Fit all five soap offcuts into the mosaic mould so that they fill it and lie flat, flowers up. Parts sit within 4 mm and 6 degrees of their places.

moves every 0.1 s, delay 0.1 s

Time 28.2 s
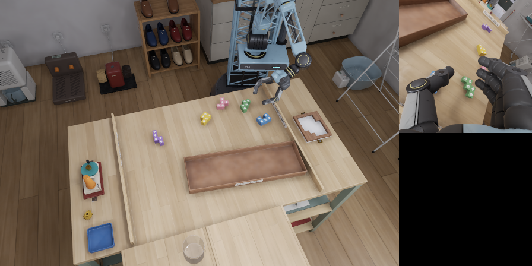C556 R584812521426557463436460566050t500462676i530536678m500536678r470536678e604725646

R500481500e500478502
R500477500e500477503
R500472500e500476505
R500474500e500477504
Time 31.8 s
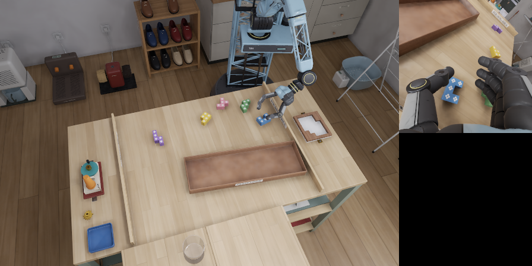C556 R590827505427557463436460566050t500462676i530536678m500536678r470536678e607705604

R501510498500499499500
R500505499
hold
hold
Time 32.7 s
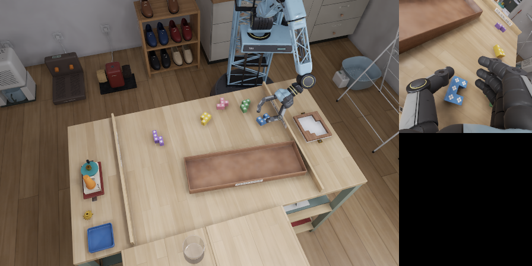C556 R590830504427558462435461565050t500462676i530536678m500536678r470536678e608707602

hold
hold
R499506501
R497512502
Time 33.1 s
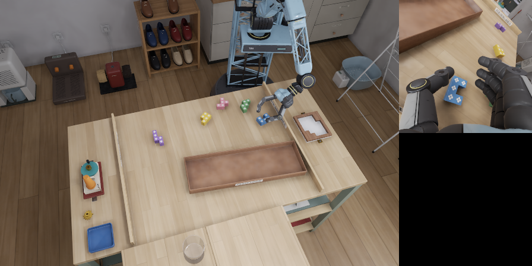C556 R590830505427558462435461565050t500462675i530536678m500536678r470536678e607707602

R497517503500499500500
R497517503
R498517502
R499517500
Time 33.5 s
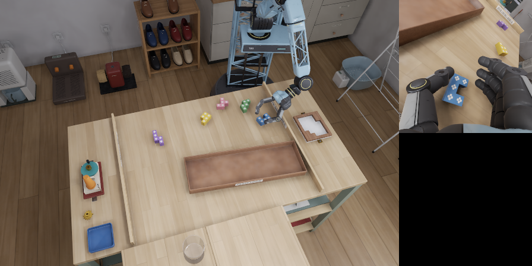C556 R589836506428557462435461565050t500462676i530536678m500536678r470536678e608709599

R500515500
R500513501t500501500i500499500m500499500r500499500
R500510501t500500501i500500501m500500501r500500501
R500507500t500503500i500498500m500498500r500498500
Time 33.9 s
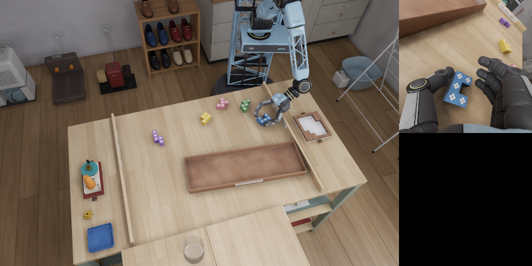C556 R589842506428558462435461565050t500462676i530536678m500536678r470536678e608712596

Rt500501500i500499500m500499500r500499500
R500502500
Rt500504499i500497499m500497499r500497499
Rt500501500i500498500m500498500r500498500
Rt500504500i500495500m500495500r500496500
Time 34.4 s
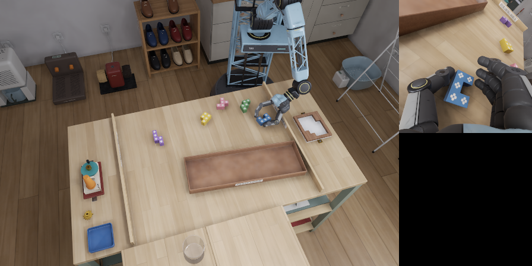C556 R589843506428558462435461565047t500464676i530534678m500534678r470534678e608713595

Rt500507500i500493500m500493500r500493500
Rt500510500i500490500m500490500r500490500
Rt500504500i500498500m500498500r500498500
Rt500502499r500499499
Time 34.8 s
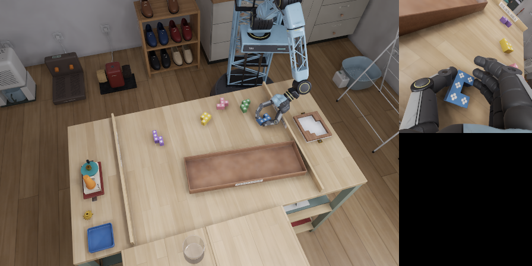C556 R589843506428558462435461565032t500470676i530525678m500525678r470529679e608713595

Rt500506497i500500499m500500499r500496498
Rt500509497i500497499m500497499r500494498
hold
Rt500509498i500496499m500496499r500491498
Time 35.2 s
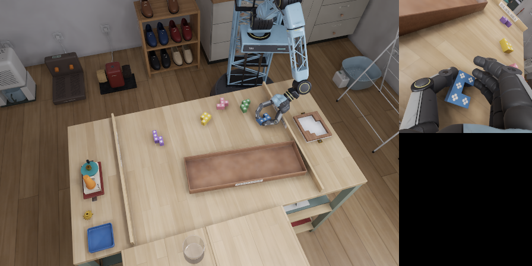C556 R589843506428558462435461565030t500472675i530525677m500525677r470530678e608713595

Rr500489498
Ri500497500m500497500
Ri500498500m500498500r500488497
Rt500508498r500487497
Ri500499500m500499500
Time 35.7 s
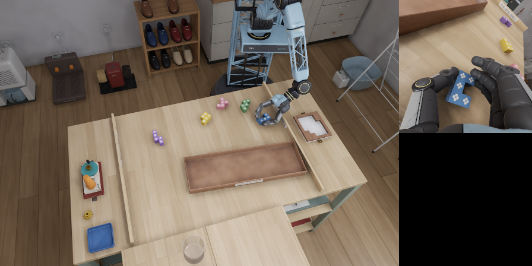C556 R589843506428558462435461565024t500473675i530521677m500521677r470531678e608713595

R500501499
R500502499
hold
hold
hold
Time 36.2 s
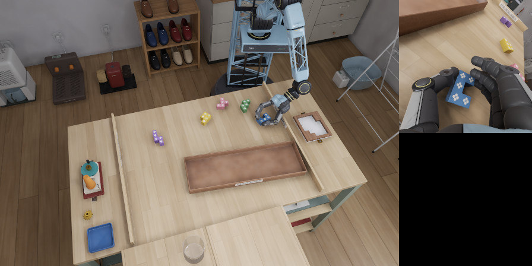C556 R589843505428558462435461565024t500473675i530520677m500520677r470531678e608713595

hold
Re509496505
Re517495507
Re520495508
Re518496508
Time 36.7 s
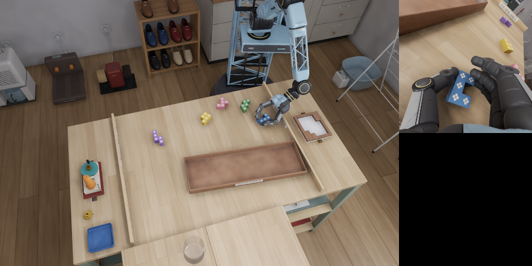C556 R589843505428558462435460564024t500473675i530520677m500520677r470531678e612713596

Re517496508
R500501500e517496507
Re517497507
Re518497507
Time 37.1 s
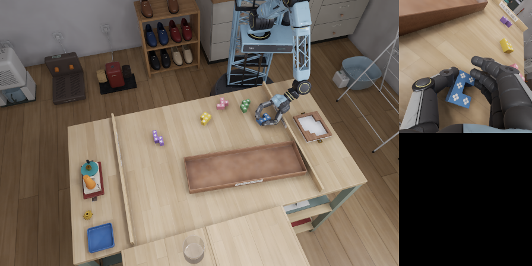C556 R589843505428558462434461564024t500473675i530520677m500520677r470531678e619712598

Re518498507
Re517498507
R500498500e515497509
R501488501500499501500
